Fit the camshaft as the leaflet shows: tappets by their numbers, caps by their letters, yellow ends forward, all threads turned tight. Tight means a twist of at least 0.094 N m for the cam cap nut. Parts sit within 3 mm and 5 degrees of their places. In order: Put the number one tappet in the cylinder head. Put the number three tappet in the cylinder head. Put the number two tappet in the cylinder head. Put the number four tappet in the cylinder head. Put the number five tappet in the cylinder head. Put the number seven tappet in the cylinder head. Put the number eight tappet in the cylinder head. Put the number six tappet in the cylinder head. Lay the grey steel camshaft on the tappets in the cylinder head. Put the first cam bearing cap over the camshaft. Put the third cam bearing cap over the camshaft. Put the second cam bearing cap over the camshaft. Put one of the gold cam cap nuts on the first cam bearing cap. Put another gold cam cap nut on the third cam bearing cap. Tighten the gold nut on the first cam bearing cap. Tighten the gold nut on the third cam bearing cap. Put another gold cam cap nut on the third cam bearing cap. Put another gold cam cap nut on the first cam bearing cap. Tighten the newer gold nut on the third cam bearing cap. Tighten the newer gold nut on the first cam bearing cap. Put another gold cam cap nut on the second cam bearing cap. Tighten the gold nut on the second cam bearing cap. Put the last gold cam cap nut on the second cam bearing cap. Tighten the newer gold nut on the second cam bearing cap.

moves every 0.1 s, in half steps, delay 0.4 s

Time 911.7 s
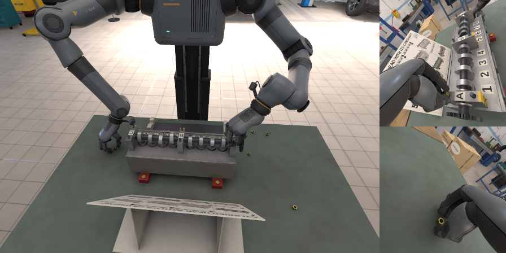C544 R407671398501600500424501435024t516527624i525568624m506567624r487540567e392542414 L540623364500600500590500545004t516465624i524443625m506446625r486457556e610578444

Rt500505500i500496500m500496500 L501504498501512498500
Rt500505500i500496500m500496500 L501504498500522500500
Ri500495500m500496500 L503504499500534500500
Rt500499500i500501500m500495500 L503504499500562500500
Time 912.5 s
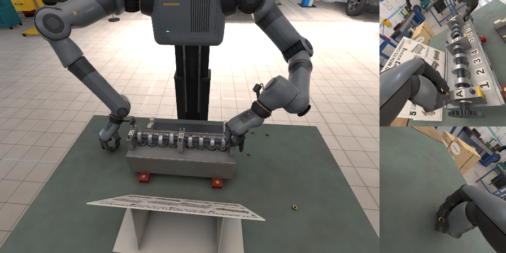C544 R407671398500600500424500435007t517534624i525559625m506558624r487540567e393542414 L540624364500600499596500529003t516465624i524443625m506446625r486457556e609578441

R501496498t501509497i500494498m500497498r500500497 L503502499501606498500
R498474499t501508498r500500497 L501502498499606497500e463458418
R494448499r500500497 L501502498500606500500e471434415
R492418493r500500497 L501502498500604500500e475418417
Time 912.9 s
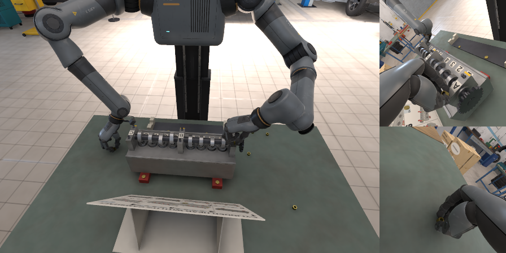C544 R407671398500600500424500435005t517536623i525559625m506557625r487540565e393542414 L540624364499600500586500449003t516465624i524443625m506446625r486457556e601575419

R498398487500494500500t501509497r500500497e454418550 L504502498501604498500e469412423
R520394475500476500500t501510497i499494498m500496498e444428579 L504502498501604498500e464412435
R543396463500456500500t501511496i499493498r500501498e455438576 L504502498500604500500e466420447
R564406454499448502500r500501498e474450556 L504502498500604500500e468430460
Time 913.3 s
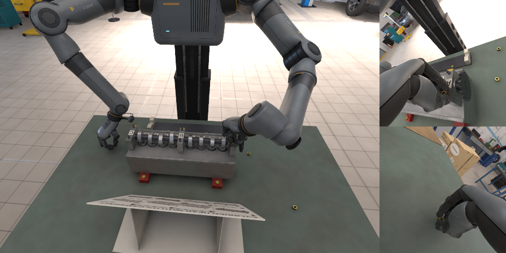C544 R406663398500600500424500435004t517537624i525559625m506556624r487540561e389532416 L539624364499600500524500403003t516465624i524443625m506446625r486457556e594562402

R581416450499446502500e492462530 L505502499500604500500
R587424447500448500500r500501499 L504502498500604500500t502489496i499507497
R587430447500448500500 L504502498500604500500
R582440451500452500500 L504502498500602500500e505456496
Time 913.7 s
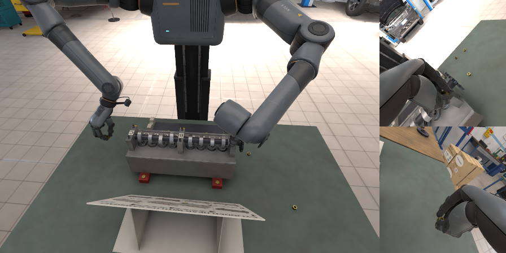C544 R412641392500600500441500420004t517537623i525559625m506556624r487541558e380518431 L539624363500600500447500415003t516465624i524444625m506446625r486457556e586544390

R574450458500460500500 L503502499500602500500i500504498m500505498
R556472468500474500500 L503502499500604500500
R538492479501486498500 L503502499500604500500
R521500489 L503502499500604500500
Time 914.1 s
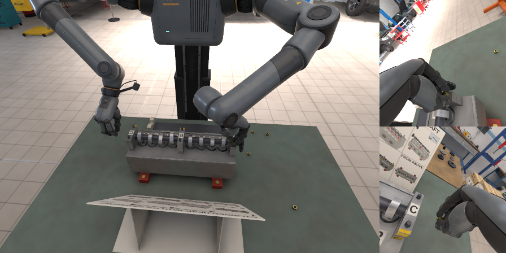C544 R428626381500600500472500404004t517537623i525559625m506556624r487542557e381512431 L539624363500600500405500469004t516466624i524445624m506447625r486457556e585538388

R508500495498498499500 L503502502500602500500
L503502502500602500500m500502499
L503502502500604500500
R502500501 L503502502501604503500
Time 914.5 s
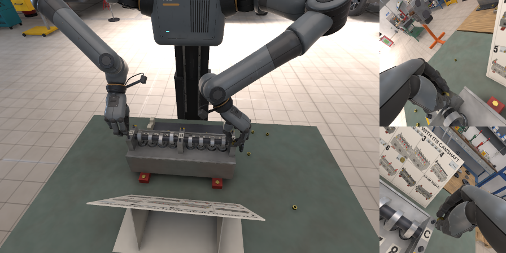C544 R441619374500600500493500400004t517537623i525559625m506556624r487542557e386508426 L539624363500600500411500546004t517467624i524445624m506448624r486457556e589529389

Rt500509497i499492497r500501499 L506502501501596503500
L506502501501560503500
Lt498489497i499508498
L504502498500502500500
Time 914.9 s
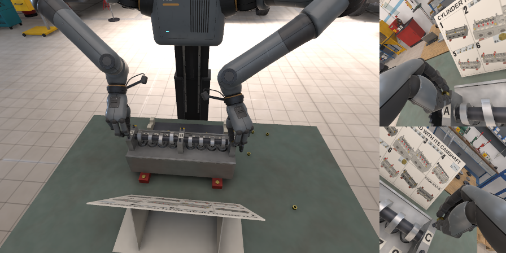C544 R441620373500600500494500400004t517537623i525559625m506556624r487542557e386508425 L539624364501600500470500596003t517466623i524444624m506448624r486457556e600520397

Rt502511496i500494498
Lt499492498i500507498
R502504501 Lt500497499i500502499m500501499
R501510503 L505502499501494503500t501500500i500499500m500499500
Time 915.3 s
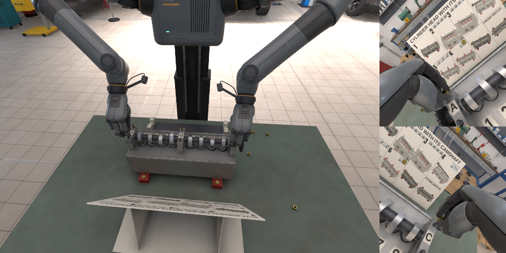C544 R441620374500600500494500400004t516537623i524558624m506556624r486543556e386508426 L539624364500600500517500599003t518464623i525442625m506448624r486457556e606515405

R501510503 L505502499502490501500t500501500i500498500m500499500
R502508501 L503500499500482500500t500502500i500498500m500498500
R502508501 L501498498500446500500t500502500i500498500m500497500
R502508501 L498496499499410502500t500505499i500496499m500492500r500501502
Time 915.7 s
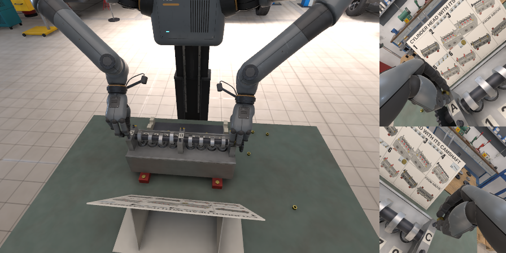C544 R441620374500600500494500400004t517537623i525559625m506556624r486543556e386509425 L539624364501600500517500598004t517465623i524442625m506447625r486457556e606515405

R500508500 L496496500500394500500t499506500i500495499m500491500r500501505
R498508499 L495498497500390500500t499504500i500497499r500501505
L495498497498390499500t499500500m500496500r500501505e441548451
L498500499498390499500t500499500i500501500r500501505
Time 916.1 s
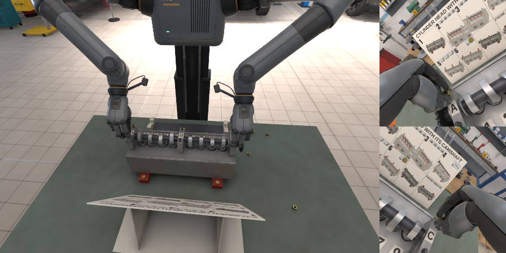C544 R442622374500600500494500400003t517537623i525559625m506556624r486543556e386510425 L540624364500600500497500600009t518467624i525438626m506445624r486457556e605517403

L498500499500390500500r500501505
Rt500510497 L499500497500392500500
L501500498500392500500
L502502501500392500500e484532495
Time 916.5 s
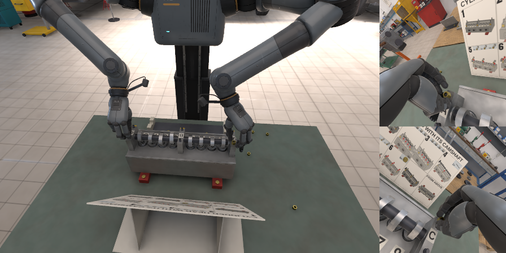C544 R442623374500600500494500400003t517537623i525559625m506556624r486543556e386511424 L539623363500600500426500567020t517472623i525435624m506436624r487458562e593527392

L502500501500394500500e490514497
L501498498500394500500
L501500498499392502500
L503502499499392502500
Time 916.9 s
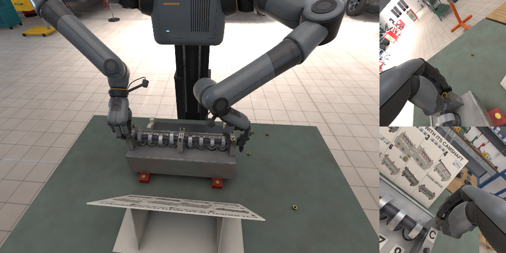C544 R441623374500600500494500400004t517537623i525559625m506556624r486543556e386511424 L539623363500600500401500490019t517471623i525435624m506435624r487459566e586537388

L504502500500394500500
L502502501500394500500
L502500501500394500500
L501500503497392501500
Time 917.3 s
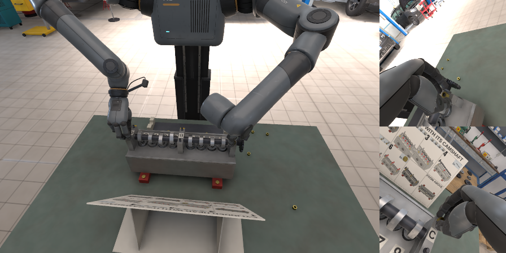C544 R441623374500600500494500400004t516537623i525558625m506556624r486543556e386511424 L539623363500600500449500414019t517471623i525436624m506435624r487459567e588544390

L501502503497392501500
L501500503499394502500
L501500503499394502500
L499502502497392501500
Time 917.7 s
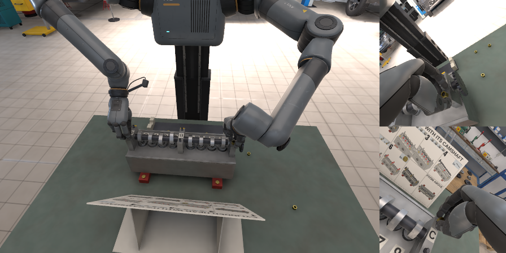C544 R441623374500600500494500400004t516537623i525558625m506556624r486543556e386511424 L540623363501600501518501402019t517471623i525436624m506435624r487459567e595547396

L498504503498392499500
L498504503499394502500
L498502503497408501500
L498502503498422499500
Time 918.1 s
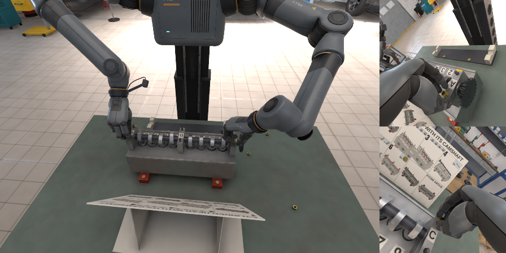C544 R441623374500600500494500400004t516537623i525558625m506556624r486543556e386511424 L540623364501600501584500446019t517471623i525436624m506435624r487459567e609546409

L497502501497432501500e507444504
L497500501499460502500
L497498501499488502500
L499502502500498500500
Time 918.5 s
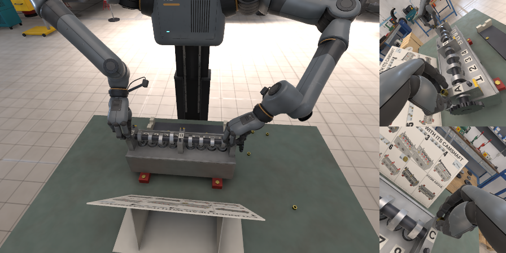C544 R442623374500600500494500400004t516537623i525558625m506556624r486543556e386511424 L540624364501600501598499521019t517471623i525436624m506435624r487459567e619539422

hold
hold
R498502499 L498498499500502500500t500498500i500502500m500503500
R498504499 L496498500500504500500t500496500i500504500m500505500
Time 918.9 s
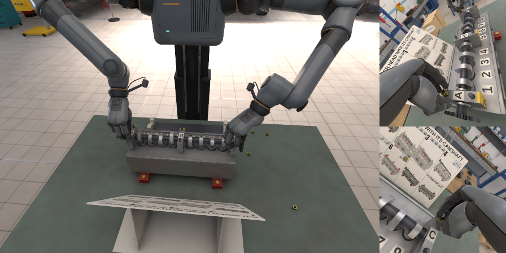C544 R441624374500600500494500400004t516537623i525558625m506556624r486543556e386511424 L540624364500600500586500551019t517471623i525436624m506435624r487459567e619532422

R500506500 L497500501500504500500t500496500i500504500
R500506500500502500500 L500500500500504500500t500496500i500505500m500505500
R499502497500506500500 L500500500500504500500t500496500i500505500m500504500
R499500497500512500500 L500500500500506500500t500496500
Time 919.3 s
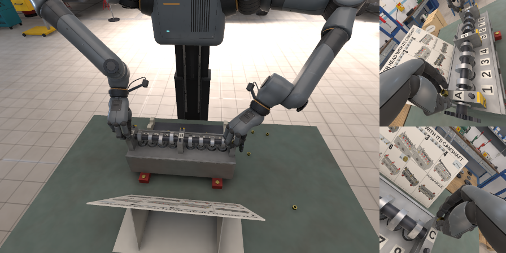C544 R441624374500600500494500400004t516537623i525558625m506556624r486543556e386511424 L540624364500600500586500551018t517471623i525436624m506436624r487459567e619532422

R499502497500520500500 L500500500500514500500t500499499i500501499m500501499
R499502497500534500500 L500502500500526500500t500495498i500502498m500503498r500500499
R499500497500564500500e527520458 L501502498500558500500t501492497i500504498m500505497r500500497e495542492
R500502496501590498500 L501500498500590500500
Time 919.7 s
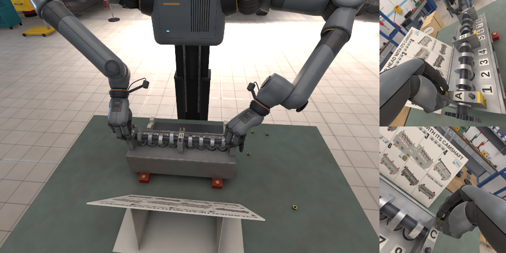C544 R441624374500600500492500400004t516536623i524558624m506556624r486543556e386512423 L539624364500600500588500548008t517466623i525441625m506441625r487459567e619532422

R500502496503602499500 L501500498502604501500t501492498i500504499m500505498r500500497
R500502496503606499500 L501500498500608500500t500492498i500505499r500500497
R499502495500606500500 L499500497500608500500r500500497
R499502495500606500500 L499500497501608498500r500500497
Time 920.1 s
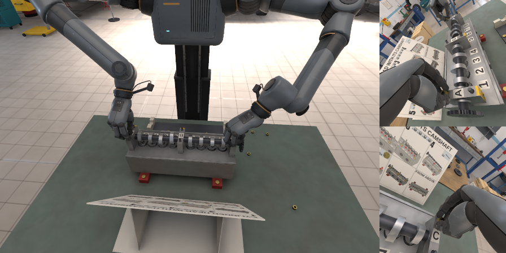C544 R442624374500600499455500410004t516536623i524558624m506556624r486543556e391517415 L540624364500600500599500516005t517464623i524442624m506442624r487459565e618540420

R498502496501606498500 L501500498499608497500m500505498r500500497
R498502496501604498500t503513496m500497499 L499500497499608497500
R498502496500604500500e517536491 L499498497499608497500r500499498e435486441
R498502496500606500500 L501498498501606498500
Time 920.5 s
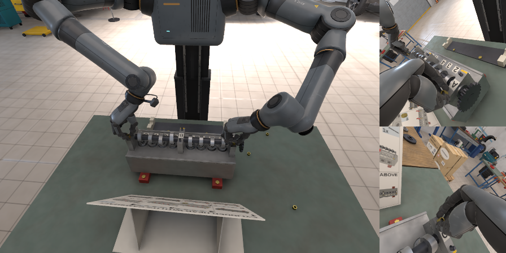C544 R442624374500600500405500469004t515536623i524557624m506556624r486543556e400527406 L540624364499600500579501439005t517464623i524443624m506442624r487459561e606547406

R498502496498606499500 L501500498501606498500
R495502497499606497500 L498500499499608497500t501491497i500503499r500499499
R494502499499606497500 L498500499498608499500
R494502499500606500500 L500500500500606500500
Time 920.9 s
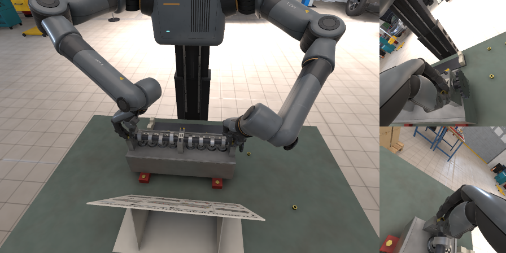C544 R441624373500600500407500537004t515536623i524557624m506557624r486543556e403534404 L539624363499600500519500402005t517464623i524443624m506443624r487459558e595547396

R496502500500606500500m500495498 L500498500501606498500
R496502500498606499500 L500498500501606498500
R496502500499606497500 L500500500500604500500
R496502500499606497500 L500500500500604500500e507456500
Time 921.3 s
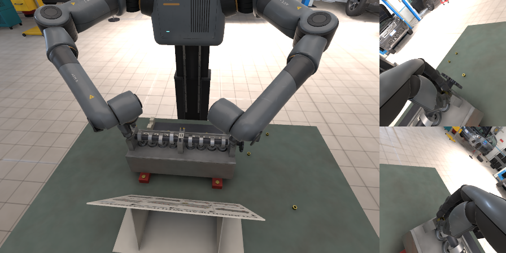C544 R441624373500600500461500592004t516537623i524558624m506557624r486543556e401541407 L539624363500600500441500419005t517464623i524443624m506442624r487458557e586542389

R497502501500606500500e447492562 L502500501500606500500
R497500501500606500500 L502498501500606500500
R497500501499606497500 L502500501500606500500
R499500502499606497500t502510497i499492498m500494497 L502500501500606500500
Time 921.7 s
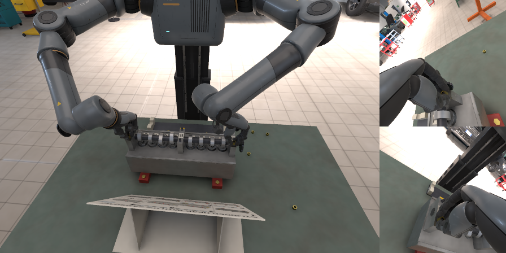C544 R441624373500600500539500592004t516538623i525558624m506558624r486543556e392545415 L539624363500600500401500487005t517465623i524443624m506443624r486458557e584535387

R500500500498606499500 L502498501502606501500
R500500500498604499500 L502500501502604501500
R500500500499592497500 L502500501502592501500
R499500497499582497500 L502500501502582501500
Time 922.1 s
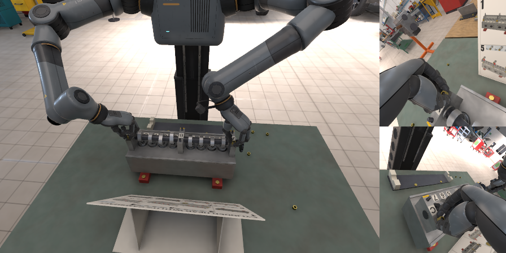C544 R440625374500600500593500537003t517538623i525559625m506557624r486543556e381543430 L538624364500600500422500563005t517465623i524443624m506443624r486458557e589525390

R499500497498568499500e495456509 L503500499499568502500t500490497i500505498m500505498
R499500497498538499500 L501498498499536502500
L501500498
Rm500496498
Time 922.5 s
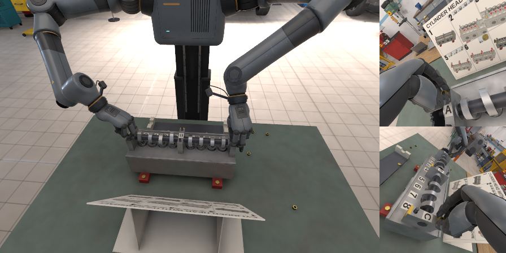C544 R441625375500600500590500457003t517538623i525559625m506557624r486543556e374534445 L538624364501600500496500600004t518464623i524442624m506443624r486458557e603515401

Lt499492498m500504499
Rt500507498i500495498m500498499 Lt499495498i500504499m500503499
R498500496500498500500t500502500i500499500m500499500 Lt500499500i500501500m500501500
R498498496500496500500t500499500i500501500m500501500 L501498498502496501500t500501500i500499500m500499500
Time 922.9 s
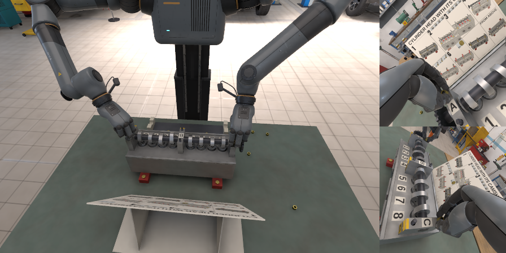C544 R441625375500600500577500436003t517537623i525558625m506556624r486543556e374530445 L539624364501600499520501598004t518463623i524442624m506444624r486458557e604513403

R499498497500494500500t500499500i500501500m500501500 L501498498502492501500t500501500i500498500m500498500
R499498497499480502500t500498500i500502500m500502500 L500498500500478500500t500501500i500498500
R499498497499444502500t500498500i500502500m500503500e503538495 L498496499500444500500t500502500i500498500m500497500
R501500498499412502500t500494500i501505500m500507500r500499503 L498496499500412500500t500503500i500496500m500496500
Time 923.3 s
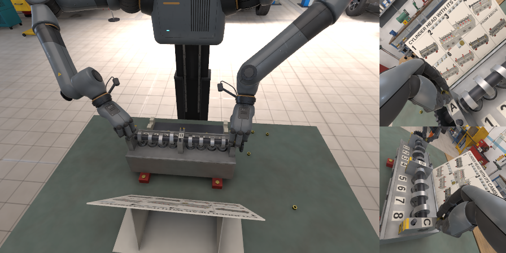C544 R441625375500600500578500437005t517536624i525559625m506557624r486543556e374531445 L539624364500600500519500598006t518465623i525442624m506443625r486458557e605513403

R501500498500398500500i500504499r500499505 L498498499501396498500
R498498496502394501500i500502499r500499505 L498498496499392497500i500498500m500497500r500501501
R499498497502394501500r500499505 L499500497499392497500t500502500m500498500r500501505
R501500498501394503500r500499505 L501500498500392500500m500498500r500502506
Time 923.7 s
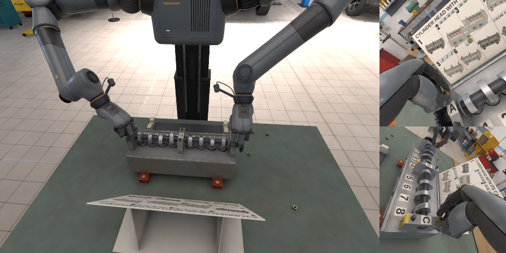C544 R441624374499600500589500455009t517534624i525562625m506559624r486543556e374534445 L539623364500600500498500600010t517466623i525439625m506441625r486458557e603515401

R503500499499394502500r500499505 L502500501500392500500r500501506
R503498499499394502500 L500500500500392500500r500501505
R501500498500394504500e556490429 L500500500500392500500
R499500497500392504500 L501500498500394500500r500500502
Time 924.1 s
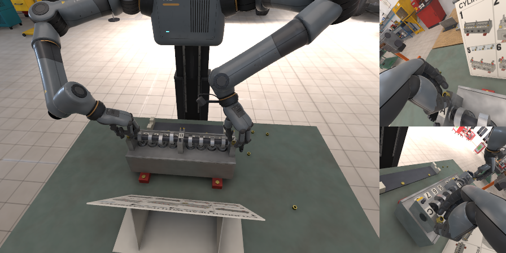C544 R440624374501600500595499532019t517529624i525565624m506565624r487542562e380543432 L539623363500600500426500568016t517469623i525436625m506437625r487459559e592525391

R499500497500392504500 L503502499500394500500
R501500498498394503500 L503502499500394500500
R503500499498394503500 L502500501498394499500
R502500501498394503500 L501500503498392499500
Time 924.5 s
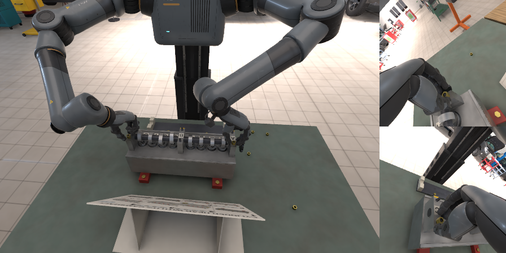C544 R441624374502600500543500590019t517529624i525565624m506565624r487541566e391545417 L539623363500600500400500491018t517470623i525436625m506436625r487460566e585535388

R500500500498394503500 L502500501500392500500
R502498501498392503500e511460486 L503500502499394502500e546514532
R503498499499394502500 L503500502497394501500
R502498501499394502500 L501500503498392499500
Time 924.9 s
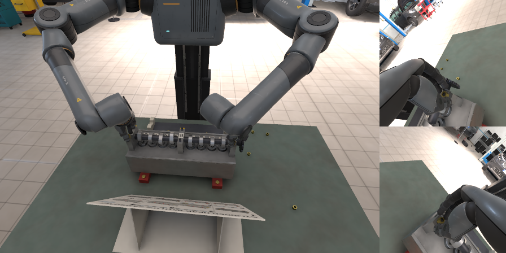C544 R441624373501600500455500589019t517529624i525565624m506565624r487541567e401540406 L539623363500600500447500415018t517470623i525436625m506436625r487460566e587545391

R501500503499394502500 L501500503499392502500
R501500503499396502500 L501500503499394502500
R501500503499396502500 L500500504497394501500
R501500503499396502500 L498502503497392501500
